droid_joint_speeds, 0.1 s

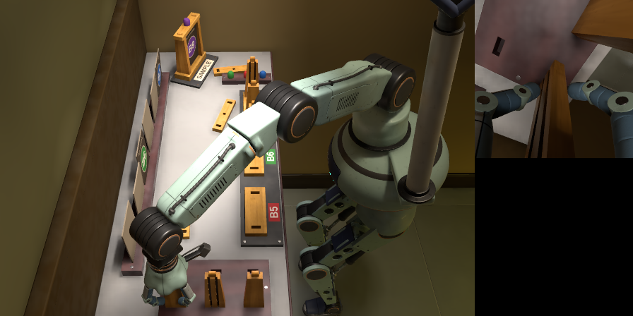R joints -43 59 44 -6 71 -45, 486 464 85, 0 -1 -100, 0 100 -1, 35, tips 0 -25 147, 22 13 146, -21 13 147. Torso joints 269. Base. Camera 336 952 1095, 0 -66 -75, -100 0 -1

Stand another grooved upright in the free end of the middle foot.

[0.00, 0.00, 0.00, 0.00, 0.00, 0.00, 0.81, 0.000, 0.049, 0.000, -0.041, -0.030, 0.000, 0.033, -0.032, 0.006, 0.000, 0.000, 0.000, 0.00]
